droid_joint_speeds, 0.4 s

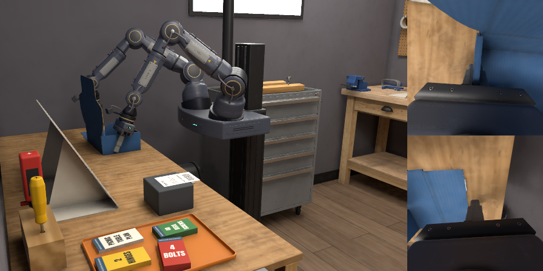R joints 14 52 -5 77 -22 47 -5, 548 -351 27, 0 -2 -100, 4 -100 2, 0. L joints -36 63 -31 97 -2 9 24, 561 78 21, 41 2 -91, 3 -100 0, 9. Torso joints 584. Base. Camera 974 1578 494, -47 -84 -26, -88 48 1

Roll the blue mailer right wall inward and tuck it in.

[-0.02, 0.06, -0.02, 0.03, -0.01, -0.08, 0.05, 1.00, 0.00, 0.00, 0.00, 0.00, 0.00, 0.00, 0.00, 1.00, 0.000, 0.000, 0.000, 0.000]
